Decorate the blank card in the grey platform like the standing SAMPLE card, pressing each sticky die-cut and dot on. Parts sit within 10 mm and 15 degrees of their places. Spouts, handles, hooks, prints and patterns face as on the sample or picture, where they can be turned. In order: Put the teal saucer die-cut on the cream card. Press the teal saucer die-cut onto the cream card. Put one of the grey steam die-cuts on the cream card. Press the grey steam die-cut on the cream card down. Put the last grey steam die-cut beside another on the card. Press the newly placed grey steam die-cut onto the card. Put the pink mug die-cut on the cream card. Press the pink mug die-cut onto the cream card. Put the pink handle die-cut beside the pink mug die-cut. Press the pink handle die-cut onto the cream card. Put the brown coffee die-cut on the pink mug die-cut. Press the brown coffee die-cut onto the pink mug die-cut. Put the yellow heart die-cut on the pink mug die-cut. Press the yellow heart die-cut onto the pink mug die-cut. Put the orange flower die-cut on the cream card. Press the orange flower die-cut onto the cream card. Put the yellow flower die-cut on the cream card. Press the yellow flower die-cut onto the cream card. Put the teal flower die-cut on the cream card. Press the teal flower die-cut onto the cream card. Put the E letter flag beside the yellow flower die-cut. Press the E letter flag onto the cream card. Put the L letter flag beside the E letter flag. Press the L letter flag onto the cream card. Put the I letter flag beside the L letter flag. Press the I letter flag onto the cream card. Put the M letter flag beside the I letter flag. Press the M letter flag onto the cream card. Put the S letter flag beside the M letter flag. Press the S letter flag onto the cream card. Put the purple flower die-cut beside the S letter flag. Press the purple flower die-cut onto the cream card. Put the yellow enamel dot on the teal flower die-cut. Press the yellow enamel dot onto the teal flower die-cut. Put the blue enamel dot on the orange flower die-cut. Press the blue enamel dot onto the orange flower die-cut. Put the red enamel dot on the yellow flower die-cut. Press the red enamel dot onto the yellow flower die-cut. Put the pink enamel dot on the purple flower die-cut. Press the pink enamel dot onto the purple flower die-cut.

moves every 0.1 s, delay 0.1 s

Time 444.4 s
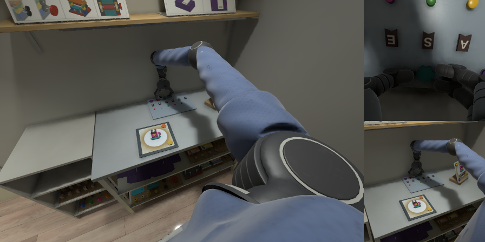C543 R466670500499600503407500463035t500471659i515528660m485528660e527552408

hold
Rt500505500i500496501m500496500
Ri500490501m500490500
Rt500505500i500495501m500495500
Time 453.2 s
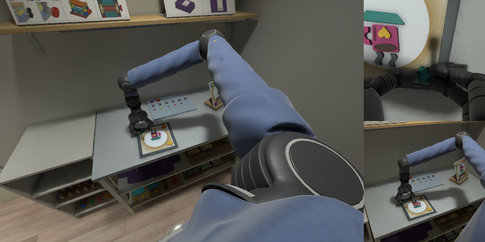C543 R438671403500600500407500464020t500476659i515518661m485518661e537542409

Rt500495500i500507499m500508500
Rt500498500i500507500m500508500
Rt500501499i500506500m500507500
R500499499i500502500m500505500
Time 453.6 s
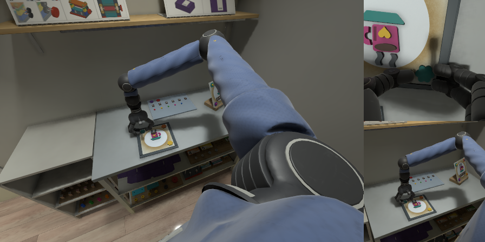C543 R438671403500600500407500464031t500471659i515525660m485525660e537542409

Ri500501500
hold
Rm500500501
hold
Ri500499500m500499501
R500498499m500498501
R500494499
R498490498
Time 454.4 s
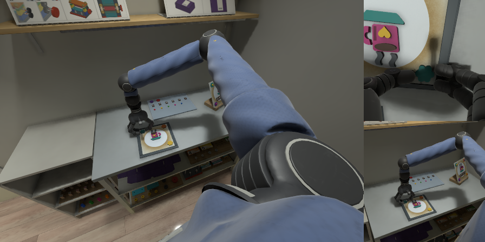C543 R438671403500600500407500463032t500473658i515526660m485528660e538542410

R488491494499500502500m500499500e496499500
R478496491498500505500e494501500
R483502493e493505500
R494505496
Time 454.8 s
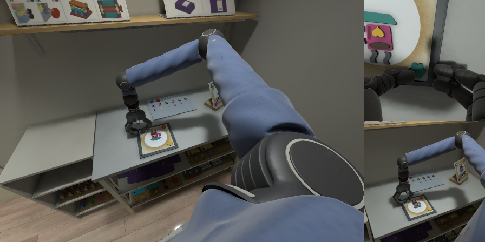C543 R433669402496600498407496463031t500473658i515526660m485526660e536541409

R500505499
R501504499
R501502499t500500501
hold
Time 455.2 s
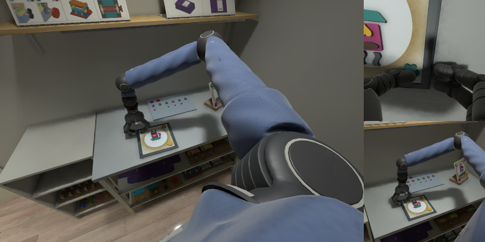C543 R431671401496600498407495464030t500474657i515526660m485526660e535543409

Rt500499502
hold
R500500499t500498503
R501492501
R503483505t500502502i500496500m500495500
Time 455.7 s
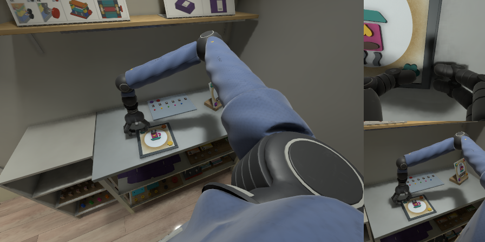C543 R431670401496600498407496464030t500474658i515526660m485526660e535543410

R509477514t500501499i500499500m500498499
R516476524t500502498i500499500
R522483535t500500499m500499500e520491499
R525491542501500499500t500501500i500499500
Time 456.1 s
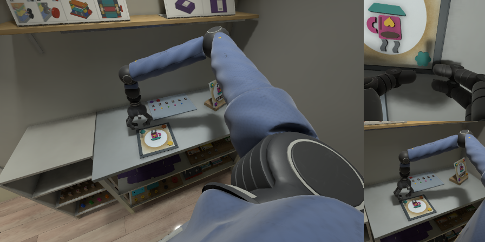C543 R437662410495600498407495464027t500475658i515524660m485524660e541539409

R527496545
R527497546t500503500i500497500m500498500
R528499546500500499500t500501500i500499500e514500500
R528499546t500502500i500498500e509500500
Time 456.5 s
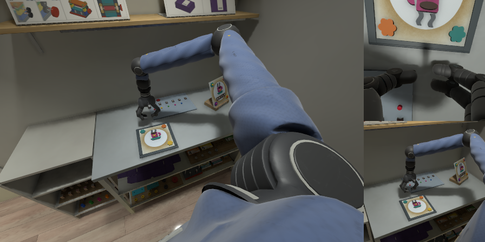C543 R448660430496600498407496463023t500477658i515522660m485522660e551537409

R527498545501500499500t500500499i500499500e507502500
R528499546502500499500t500499500i500501500e506504500
R528498546t500501500i500499500m500499500e504502500
R528498546501500499500m500499500e501502500
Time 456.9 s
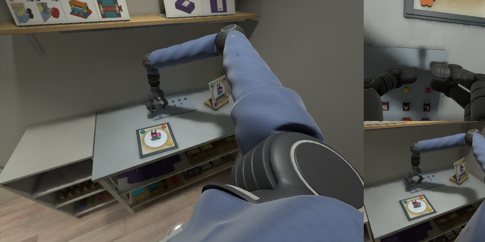C543 R460661451498600499407497463023t500477658i515522660m485521660e555537409

R528498546t500501500i500499500m500500501e496505501
R527498545m500501500e495505501
R527498545502499499500e492504501
R527500544e486506502
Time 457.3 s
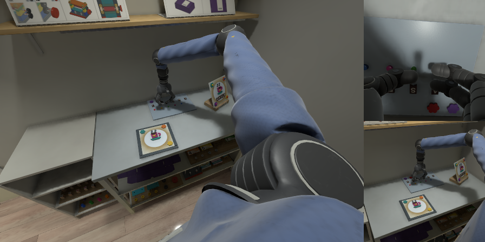C543 R473661472498600498407498463021t500478658i515521660m485521660e556538409

R524502540
R520505534
R515510524
R508513513501500499500
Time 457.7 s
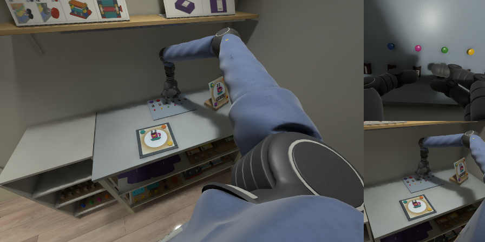C543 R483663489499600499407499462021t500478658i515521660m485521660e552540409

R503508505
hold
hold
hold
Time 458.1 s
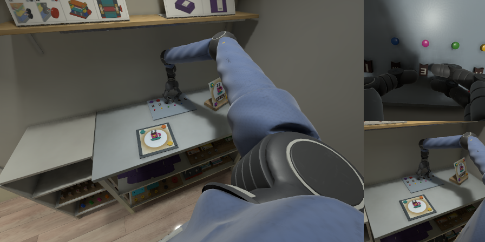C543 R484667491500600500407500462021t500478658i515521660m485522660e549543409

hold
hold
R500504498
R500508498
R500509498
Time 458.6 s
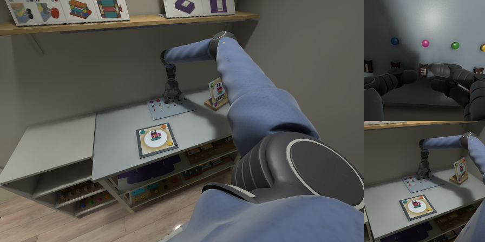C543 R484668491500600500407500462021t500478658i515521660m485522660e549544409

R500508498
R500505498
R500503498
hold
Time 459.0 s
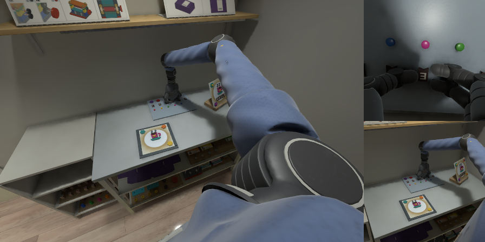C543 R484672491500600500407500462021t500478658i515521660m485522660e548546410

hold
Rt500504500i500496500m500496500
Rm500495500
Rt500501500i500495500
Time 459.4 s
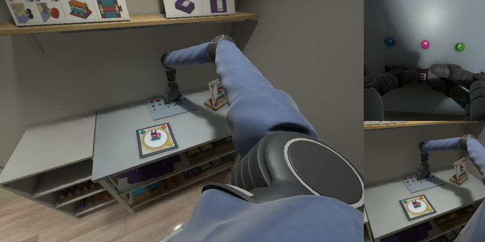C543 R484673491500600500407500462018t500479658i515519660m485520660e548547410

Rt500498500i500495500m500495500
Rm500495500
Ri500501500m500495500
Rt500502500i500499500m500500499
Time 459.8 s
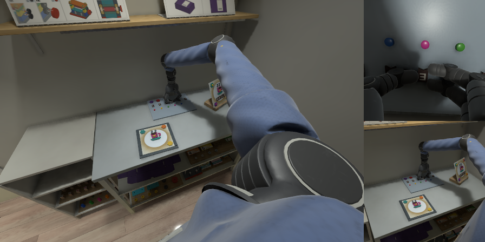C543 R484672491500600500407500462014t500478658i515515660m485514660e548547410

Rt500504499i500498499m500500499
hold
Rt500504499i500497499m500498499
hold
Rm500497499
R500497499
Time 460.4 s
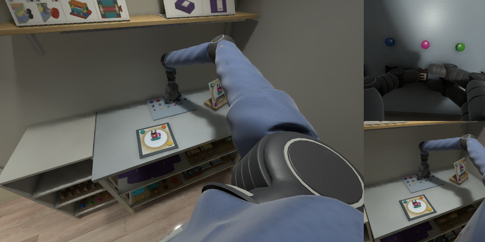C543 R484672491500600500407500462012t500480658i515515660m485515660e548547410

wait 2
R500498498
hold
R500497498
hold
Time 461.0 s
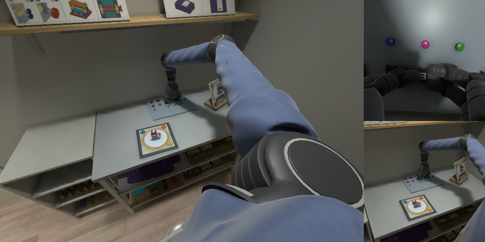C543 R484672491500600500407500462011t500481659i515514660m485514660e548546410

hold
R500497498501498500500t500504498i500496499m500497499
R500496498501496500500
R501496499500495500500t500506497i500495498m500496499
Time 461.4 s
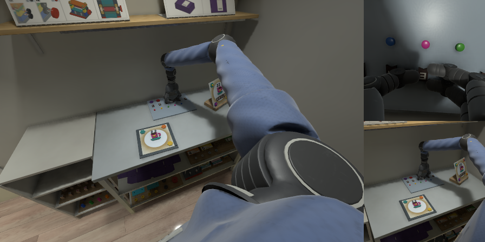C543 R484672491500600500408500460011t500481659i515514660m485514660e549546409

R500496499500494500500
R500495499500494500500t500507496i500493496m500495498
R500495498500495500500e496507501
R500495498t500508496i500493497m500494498e497510501
